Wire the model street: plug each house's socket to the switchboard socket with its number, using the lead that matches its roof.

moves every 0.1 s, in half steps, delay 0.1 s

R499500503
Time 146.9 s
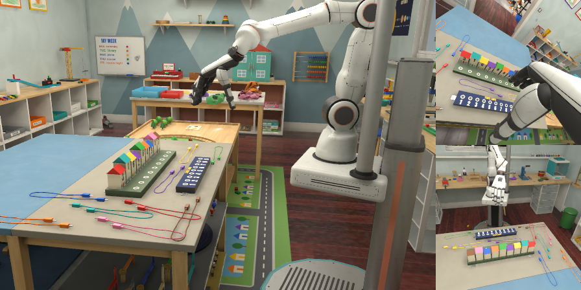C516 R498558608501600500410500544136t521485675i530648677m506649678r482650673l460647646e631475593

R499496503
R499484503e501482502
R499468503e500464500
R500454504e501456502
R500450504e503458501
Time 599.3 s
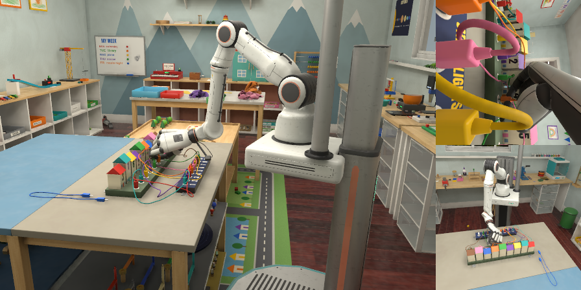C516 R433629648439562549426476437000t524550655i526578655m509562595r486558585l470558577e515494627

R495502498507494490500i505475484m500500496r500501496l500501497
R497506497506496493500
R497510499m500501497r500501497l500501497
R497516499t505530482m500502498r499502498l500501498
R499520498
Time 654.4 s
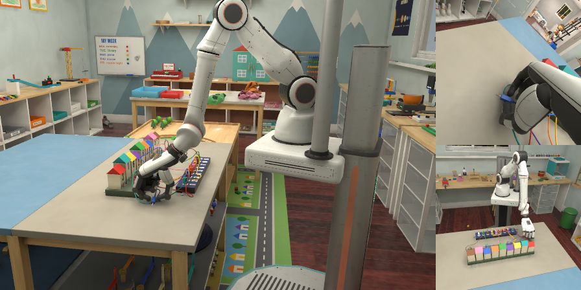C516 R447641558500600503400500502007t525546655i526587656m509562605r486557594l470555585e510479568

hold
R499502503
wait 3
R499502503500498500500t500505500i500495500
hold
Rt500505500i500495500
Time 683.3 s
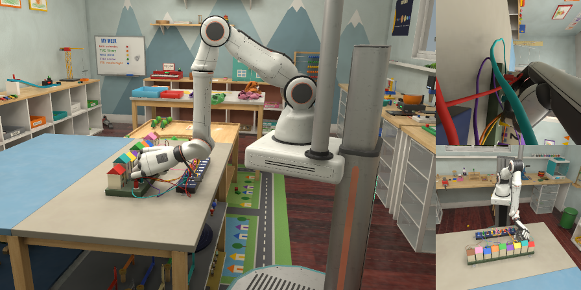C516 R427632591441559555425487435005t524548653i525586655m509562600r486558587l469557579e499492581

R499500503t500496500i499506501m499500503r500499504l500500502
R499492503t499500500r500500502l500500502
R501468502m500500501l501500502
R502442504t500501500i500500501l501500502
R507412515500506500500i500497500
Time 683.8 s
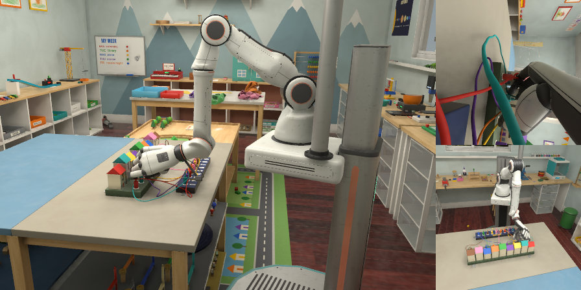C516 R427627591440558555426487434015t524542655i524595657m509562605r486557594l469557582e503486581

R510392528500510500500l500499502
R513386544500516500500
R516396561499522498500
R517404578500526500500
R519416588500526500500
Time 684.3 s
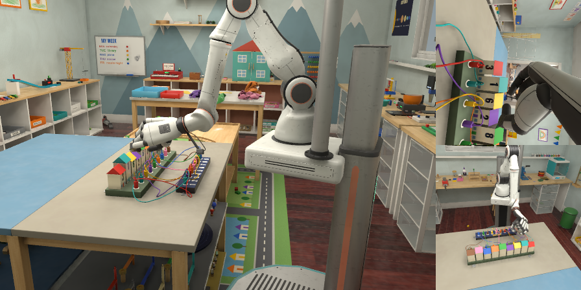C516 R431599601448558562418487444014t524542654i524592657m509562605r486557594l469556584e528464582

R523426597500526500500
R524434603500526500500
R525442609500526500500
R526450613502524499500
R527460615502524499500
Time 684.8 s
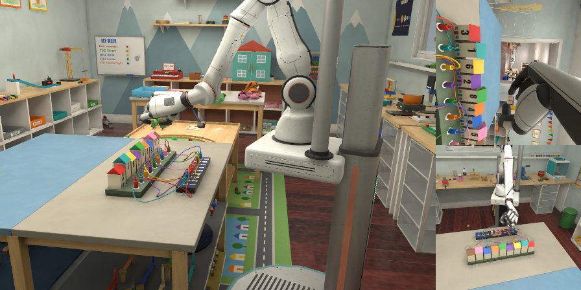C516 R439580628463559572408487464014t524542654i524592657m509562605r486557594l469556584e547456586

R527466619502522499500
R526472622502522499500
R527478626503522501500
R529486625501520502500
R529494625500518500500
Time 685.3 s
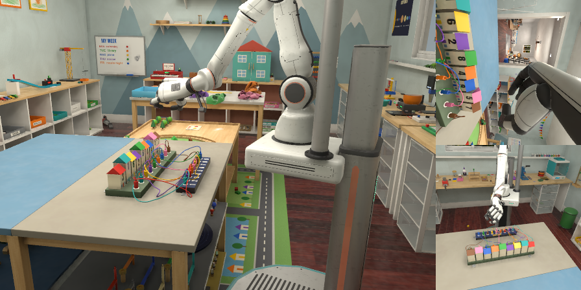C516 R448572660478558578403487482014t524542654i524592657m509562605r486557594l469556584e552455591

R527500626502518499500
R528508628502516499500
R529518625503514501500
R529528619503510501500
R524540603
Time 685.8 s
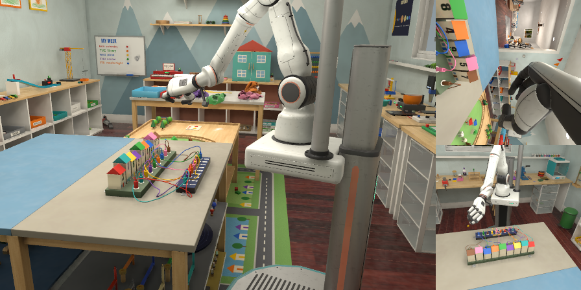C516 R457574695489558581401487496014t524542654i524592657m509562605r486557594l469556584e547459604

R517548582500502500500
R509546551
R503540527
R500524511
R500512504
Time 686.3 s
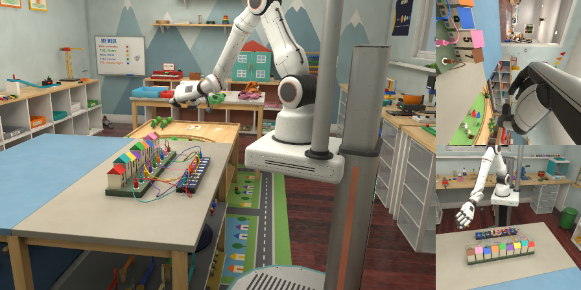C516 R460583707490559580401487497014t524542654i524592657m509562605r486557594l469556584e542465614

hold
hold
hold
hold
hold
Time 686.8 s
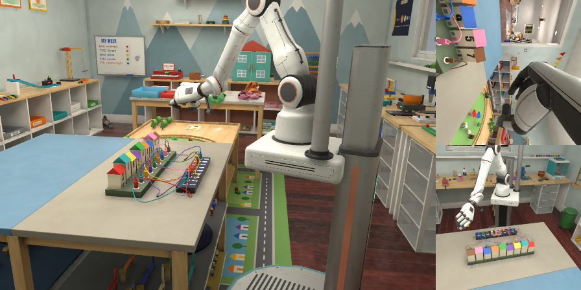C516 R460584707490558581401487497014t524542654i524592657m509562605r486557594l469556584e542465614

hold
hold
hold
hold
hold
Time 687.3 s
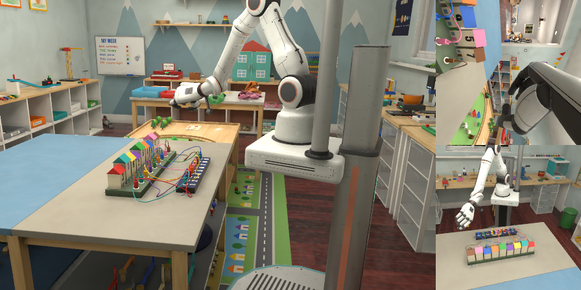C516 R460584707490558581401487497014t524542654i524592657m509562605r486557594l469556584e542465614

done
